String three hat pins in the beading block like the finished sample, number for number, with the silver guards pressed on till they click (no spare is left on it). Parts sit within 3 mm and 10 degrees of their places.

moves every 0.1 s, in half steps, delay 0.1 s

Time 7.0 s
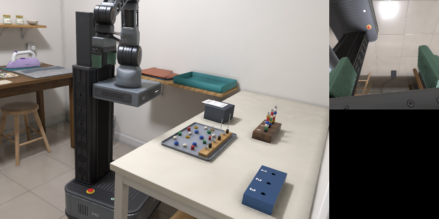C519 R442558535500600500462500407094e456480614

hold
B500500498
B500500492
B500500484
B500500474
B500500466
R498500499 B500500458
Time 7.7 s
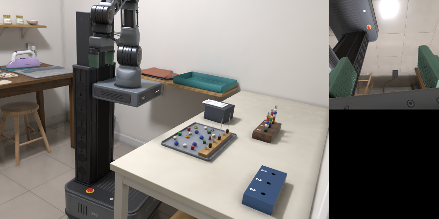C519 R438558535500600500459499409094e456480614

B500500452
B500500445
B500500439
B500500433
B501500428
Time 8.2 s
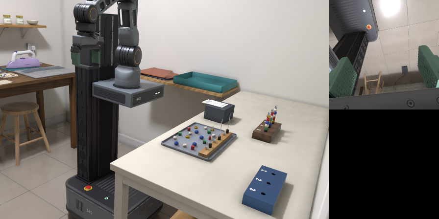C519 R421558538500600500443500418094e452480612

B501500423
R500500500 B500500419
B500500417
R498500502 B500500414
B500500413
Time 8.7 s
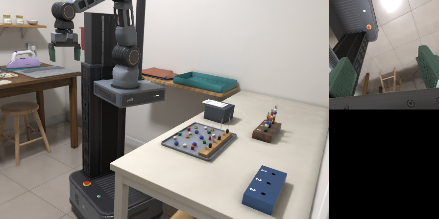C519 R395558548500600500422500437094e446480610

B500500412
B500500413
B501500413
B501500415
B500500417
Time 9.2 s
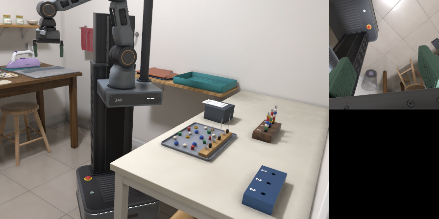C519 R372558567500600500407500464094e439480611

B500500422
B500500426
B500500431
B500500436
R500500500 B500500442
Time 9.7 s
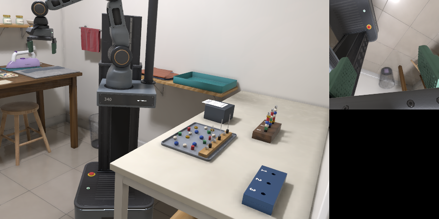C519 R357558589500600500400500491094e434480613

B500500449
B500500457
B500500464
R501500498 B500500472
B500500480
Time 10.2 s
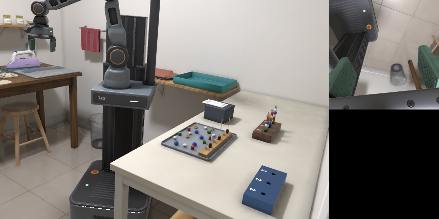C519 R351558606500600500400500509094e431480615

B500500489
B502500495
B510500491
R499500497 B522500480
B535499466
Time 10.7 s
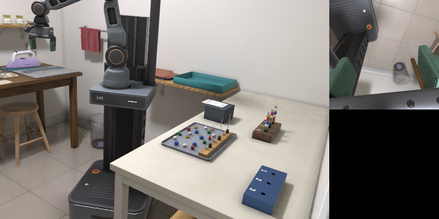C519 R350558609500600500401500513094e430480615

R499500497 B546498455
B555497446
B561497441
B565496438
B567496437
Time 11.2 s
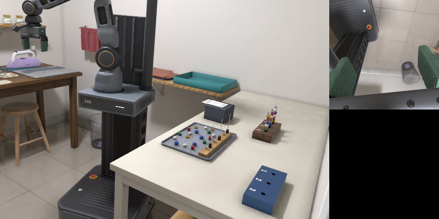C519 R342558601499600500404499529094e422480594

B566496438
B561497444
R499500502 B554497449
B545498458
B534499468
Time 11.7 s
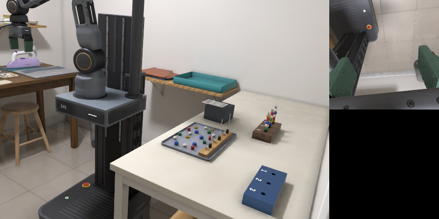C519 R330558592500600500413500549094e407480568

B521499482
B509499492
R502500500 B502500502
B502500511
B504500518
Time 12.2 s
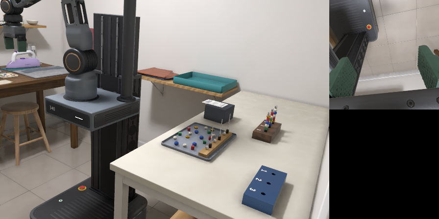C519 R326558589500600500416500555094e401480560

B506500525
B507500532
B509500539
R498500498 B511500546
B513500552
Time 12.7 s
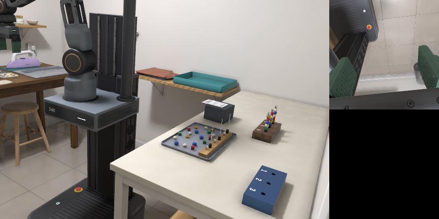C519 R323558577500600500411500546094e400480556

B514500558
B515500563
B516501569
B517501574
R501500498 B518501578
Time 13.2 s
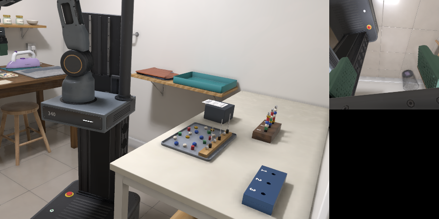C519 R320558550500600500404500527094e400480545

B520501581
B521501585
B521502588
B521502591
B521502591
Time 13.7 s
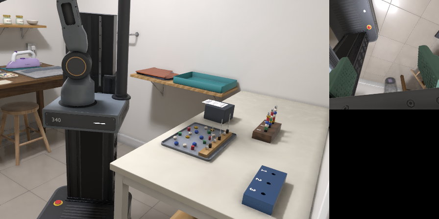C519 R325558513500600500400500499094e403480531

B521502591
B522502591
B522502591
B522502589
B521502587
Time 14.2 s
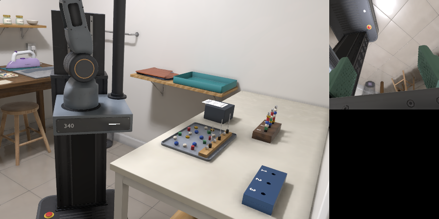C519 R343558475500600500406500467094e411480517

B520502585
B519502582
B519502578
B518502573
B517502569
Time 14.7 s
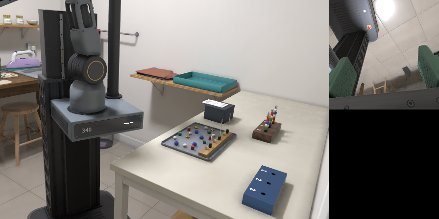C519 R370558446500600500420500440094e423480507

B516502564
B514501558
B513501552
B511501546
B510501541
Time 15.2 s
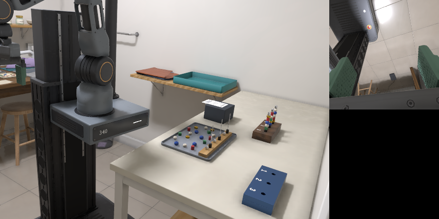C519 R395558431500600500435500424094e433480502

B508501534
B507501527
R498500500 B505501520
B503501513
B501501507
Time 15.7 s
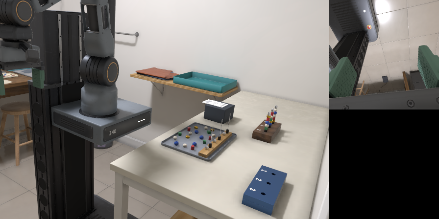C519 R410558425500600500445499417094e439480500

hold
hold
R522506499500502500460 B500500500
R549512498500504498460
R577518498499512496460
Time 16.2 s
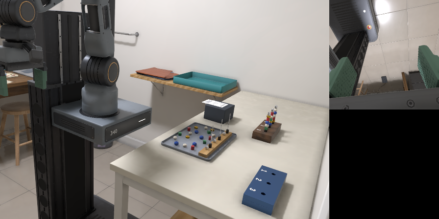C519 R412558425500600500445500416094e440480500

R595520497497518496500
R605522496495522493460
R609524497497524492460
R609526497497526490460
R609526497497526490460
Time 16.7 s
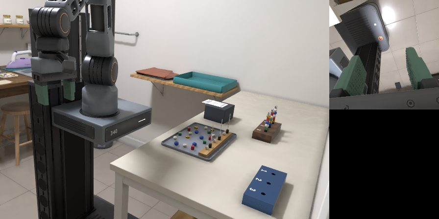C519 R436564424504600497433500426057e443479503

R609526497497526490460
R609526497497528490461
R610526495497528490500
R610526495497528490500
R610526495498528488500
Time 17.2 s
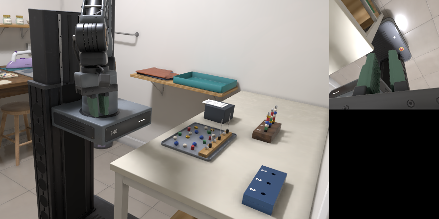C519 R464570423511599493417505444012e446480500

R610526495500528488500
R610526495500528488500
R610526495500528488500
R610526495500528488500
R610526495500528486500
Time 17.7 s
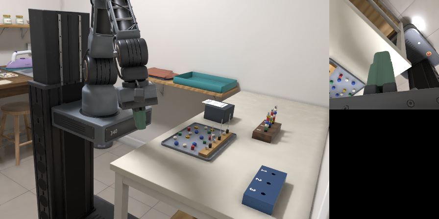C519 R493577421518598488407513466000e454482492

R612526495500528486500
R610526495502528486500
R610526495502526486500
R610526495502526486500
R612526495502528486500
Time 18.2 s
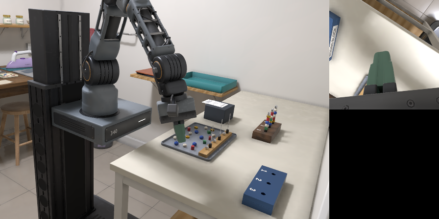C519 R521584420525595484403524490000e466488483

R612526495502528486500
R610528495502526484500
R610528495504526484500
R610528495504526484500
R610528495504524486500
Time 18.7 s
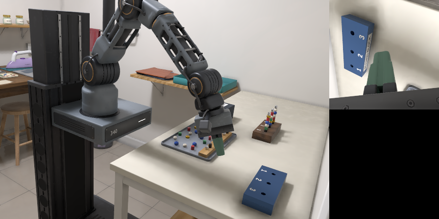C519 R549591419532592480407535514000e482498478

R610528495504524486500
R610530495504524484500
R608532494504524484500
R606532494504522486500
R604532494504520486500
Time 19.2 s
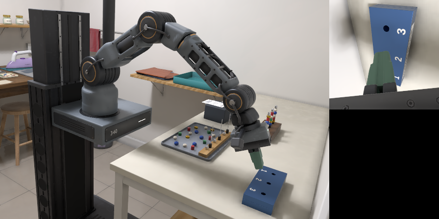C519 R577599418538589476418545535000e497514474

R598534495504516488500
R577532496503510492500
R555528495501506496500
R529516496
hold
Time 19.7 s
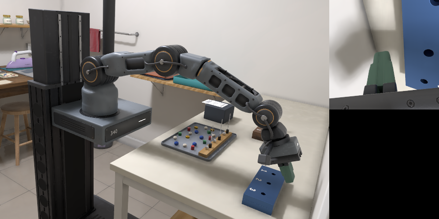C519 R599607417542587474426549546000e509539473

hold
hold
hold
hold
R497516494
R496532487500502500500
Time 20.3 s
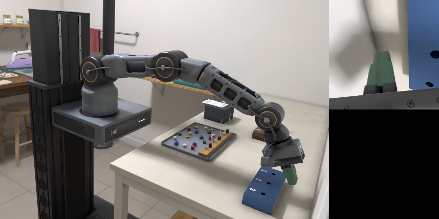C519 R600608417542587473426550546000e510541473

R495544489
R496540497
R491528505
R485514510
R478500513
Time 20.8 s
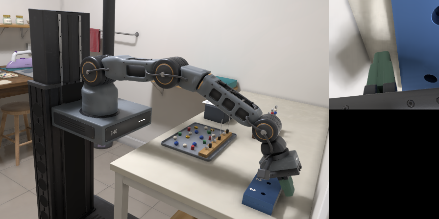C519 R599617415542587473427550546000e510546472

R471496518
R467496522
R463496523
R465494521
R465496521
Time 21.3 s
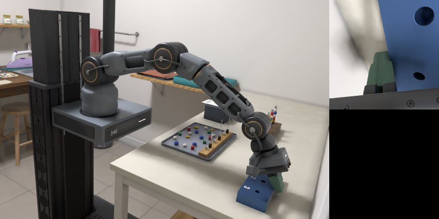C519 R592616419543586473427551546000e508533473

hold
R493498505
R502498500
hold
hold
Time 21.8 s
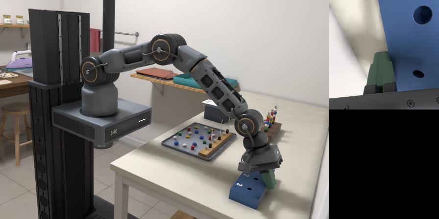C519 R588616422542587473427550546000e506528474

hold
R497484504500500500540
R493466509500498500540
R480454532497494504540
R466456556497488508540
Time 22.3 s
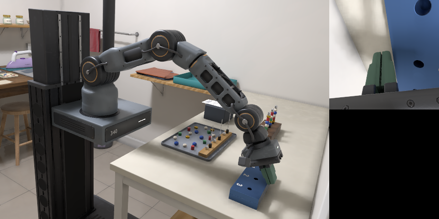C519 R587611423542587473426550545005e505525475

R456456575494480513540
R448456584494472517540
R446460586494470517540
R446462586496468518540
R448466584495468520540
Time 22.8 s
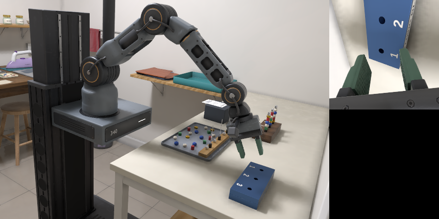C519 R575600443537590477413542526050e497506485

R450466584495468520540
R451468582496468518500
R451470580496466518500
R451470578496466518500
R451472580498468516500
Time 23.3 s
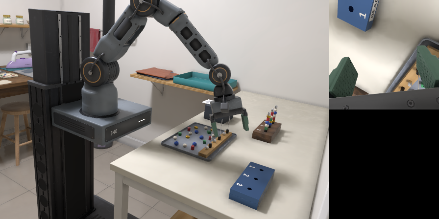C519 R563592465528594482404528497094e487494496

R451472580500468516500
R451472580500466516500
R453472578500466516500
R451474580500466514500
R451474580500466514500
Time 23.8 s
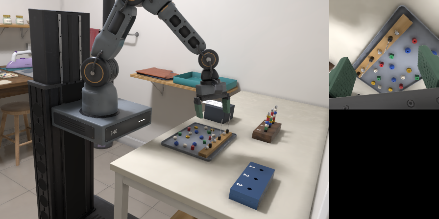C519 R550584485520597488406515469094e475486505

R451476580500466514500
R451476580502466514500
R451476580502466514500
R451478582504464515500
R450480584504464513500
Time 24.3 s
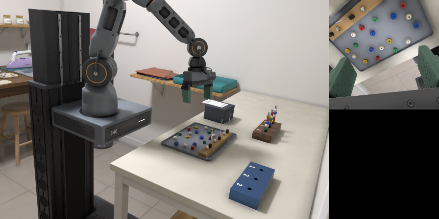C519 R538578506511599492419505442094e463481511

R448480584504466513500
R446482586504466513500
R446488590507466511500
R448496588507468511500
R458508571505478507500
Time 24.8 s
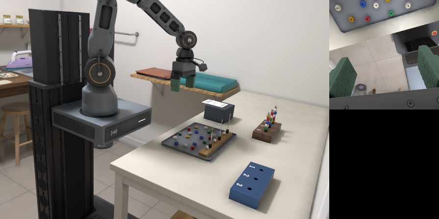C519 R524574528503600498440500420094e453479514

R471518549503488504500
R487516524
hold
hold
hold
R512502483500500500460
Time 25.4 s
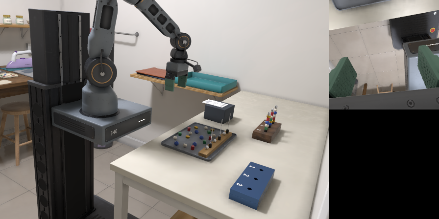C519 R519577537500600500447500415094e452479515

R525508463500500500460
R540514443500500500460
R548516430500500500460
R553518420500500500460
R556520417500502500460
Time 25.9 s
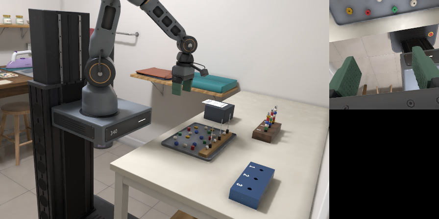C519 R526579526500600500447500415074e458480515

R558522415500502500460
R558522417498500500464
R556524417
R556526417
R555528419
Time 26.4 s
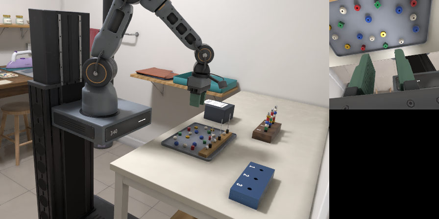C519 R541585505499600500446500416029e473484510

R550530426
R538530445
R525528463
R513518482
R505506495500500498500
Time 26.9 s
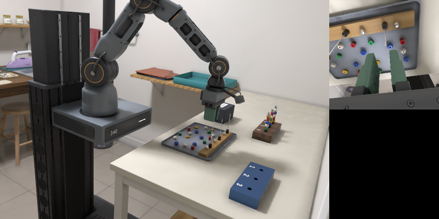C519 R551592488499600500446500416020e485491503

hold
hold
R501504496
R501506492
R501512494
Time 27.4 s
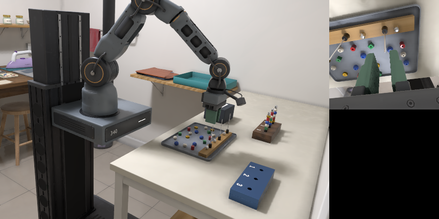C519 R552593487500600500446500416020e486492503

R500518498
R500530500
R500540500
R500536500
R500526500
